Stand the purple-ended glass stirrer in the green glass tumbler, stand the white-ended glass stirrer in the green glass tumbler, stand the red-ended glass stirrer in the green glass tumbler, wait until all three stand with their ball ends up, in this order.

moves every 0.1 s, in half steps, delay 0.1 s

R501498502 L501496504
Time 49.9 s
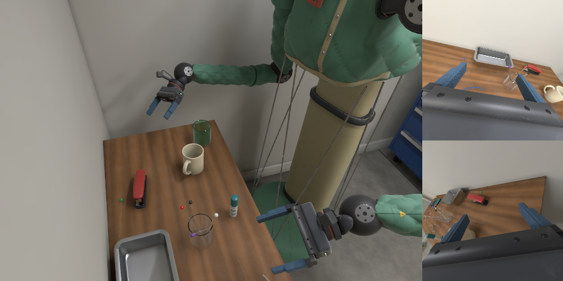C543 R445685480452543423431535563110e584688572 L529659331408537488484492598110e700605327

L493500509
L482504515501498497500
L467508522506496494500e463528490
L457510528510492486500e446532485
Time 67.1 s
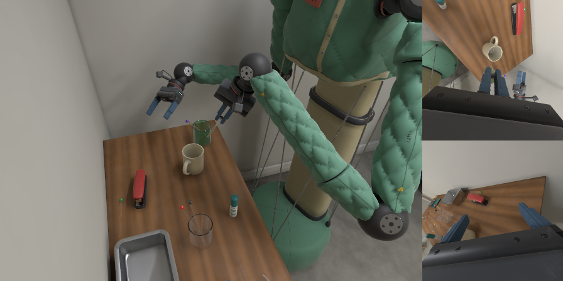C543 R444686480452543423431535563110e584688572 L505651435460590515416457533009e608667357

L495532618518486496500e478550596
L493534596510492499500e483534574
L495534565e493522547
L498528537e502512525
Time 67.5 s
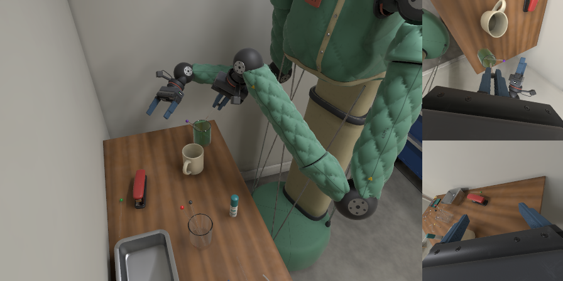C543 R444686480452543423431536563110e584688572 L503658460461589523412457518009e603678378

L501514515
hold
hold
hold
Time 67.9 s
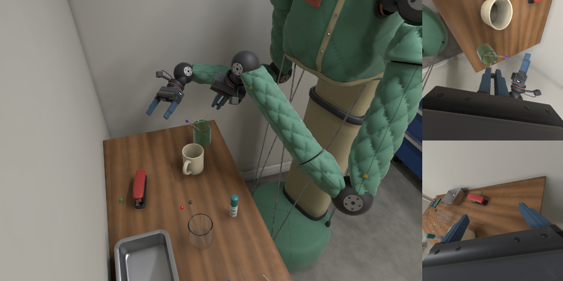C543 R444686480452543423431535563110e584688572 L502662464460589523412456517009e603679381

hold
hold
L503498497
hold
L505498496
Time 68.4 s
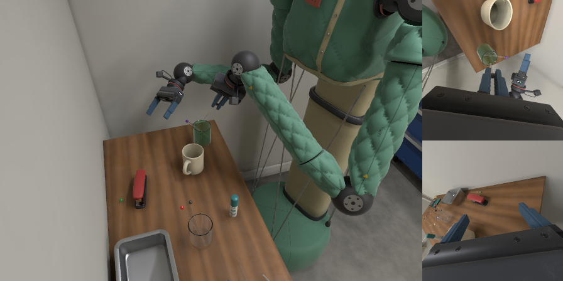C543 R444686480452543423431535563110e584688572 L502662464460589523412456517009e603679381

hold
hold
hold
L499514504
L496532508
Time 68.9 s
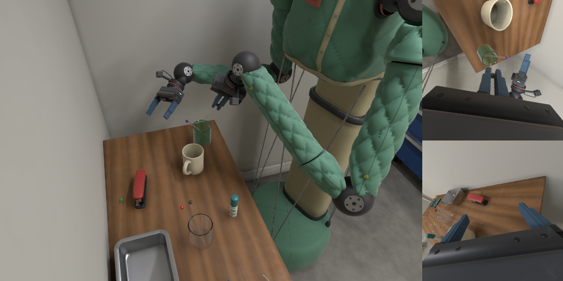C543 R444686480452543423431535563110e584688572 L503662464460589523412456517009e604679381

L496552512
L494564515497500499500
L493566517e515510514
L493560515497500499500e513510514
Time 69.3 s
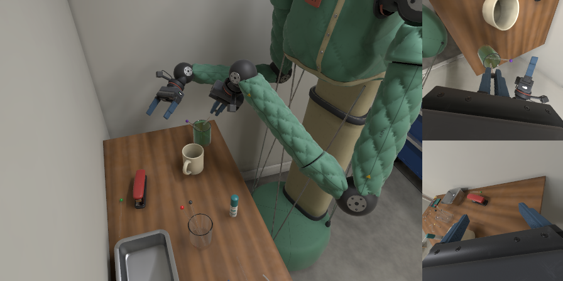C543 R444686480452543423431535563110e584688572 L501670466461589523412456517009e607680381

L496550514e512506511
L497542510e511504507
L498532507
L499526504
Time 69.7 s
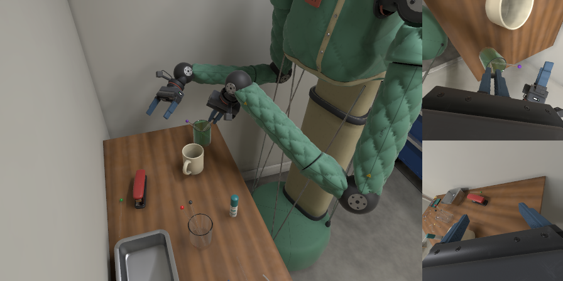C543 R444686480452543423431535563110e584688572 L499684469462590522411458518009e610682384

L501512502
hold
hold
L503498501500500500522
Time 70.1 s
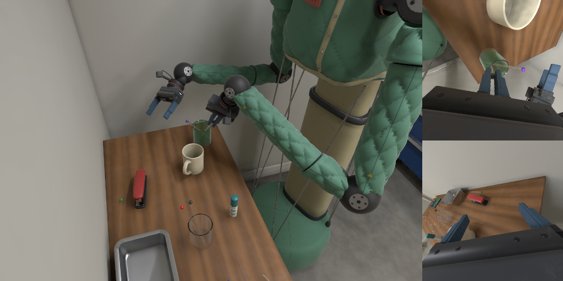C543 R444686480452543423431535563110e584688572 L499687470462590522411458518009e611683384

hold
hold
hold
hold
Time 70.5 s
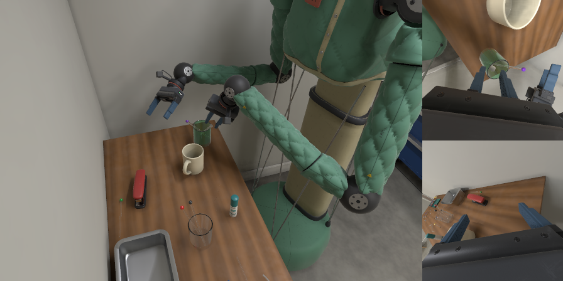C543 R444686480452543423431535563110e584688572 L499687470462590522411458518031e611683385

hold
L509482495
L515468488
L512460466498502501500
L504460439494506502500
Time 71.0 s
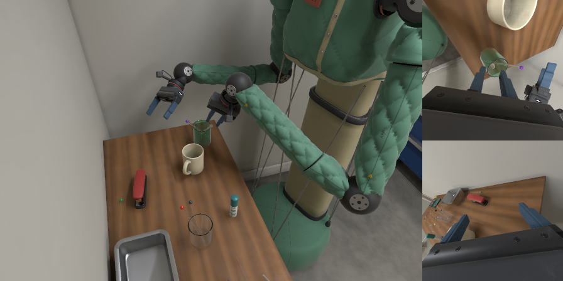C543 R444686480452543423431535563110e584688572 L500683469462590522411458518031e611682384

L495464413485518505500
L488472398477528506500e484446406
L484476393468538507500e477436398
L485482402462544507500e473428399
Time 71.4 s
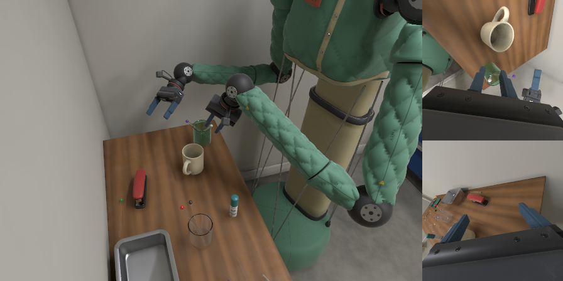C543 R444686480452543423431535563110e584688572 L498677450461591516417458536031e609674368

L483484402460548506500e473420399
L484486404461548503500e479418408
L484488406460548501500e481420415
L482488405460548499500e483420421
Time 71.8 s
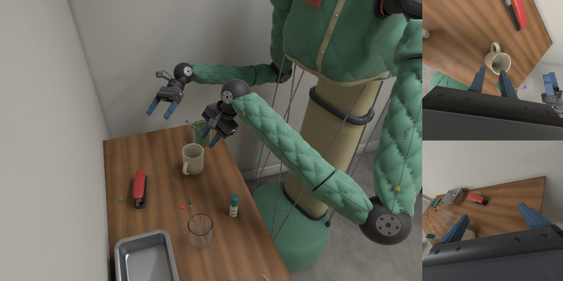C543 R444686480452543423431535563110e584688572 L494674429461592503437472573031e605658348

L481488403461548497500e485418427
L482490405460548495500e490420434
L479492403459550493500
L479494403461548492500
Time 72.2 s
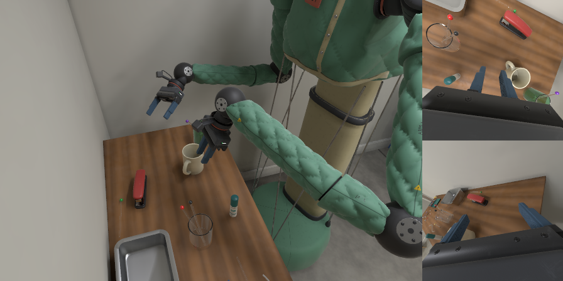C543 R444686480452543423431535563110e584688572 L491673412462592491463494593031e602642332

L478496402465544491500
L474498395467540490500
L474500401476528491500
L476506413485516494500
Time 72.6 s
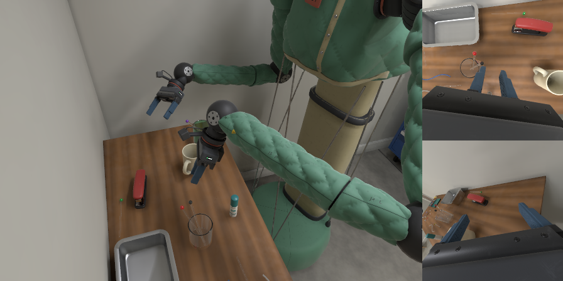C543 R444686480452543423431535563110e584688572 L485673391463591479495521598031e602626322

L482512441495508498500
L485512463
L494506483
L499500496
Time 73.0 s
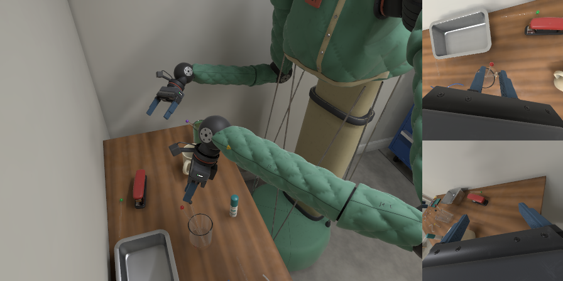C543 R445686480452543423431535563110e584688572 L481676376464590476504527596031e604621318

L501498502
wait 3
L501498504
hold
L501496504
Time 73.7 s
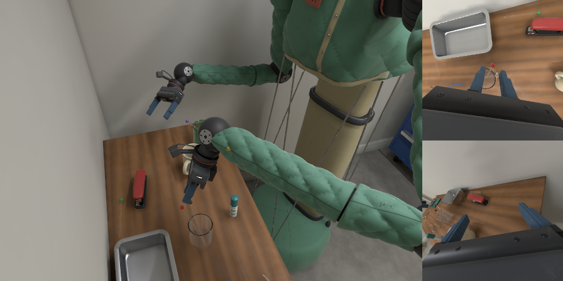C543 R445686480452543423431535563110e584688572 L481676375464590476504527596031e604621318

hold
hold
L501498502
L498506501
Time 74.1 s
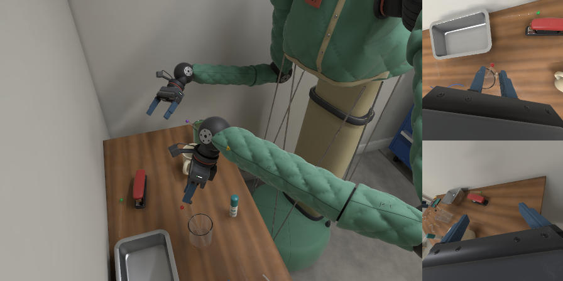C543 R445686480452543423431535563110e584688572 L481676376464590476504527596031e604621318

L492522496
L487534492
L484540491
L484538491
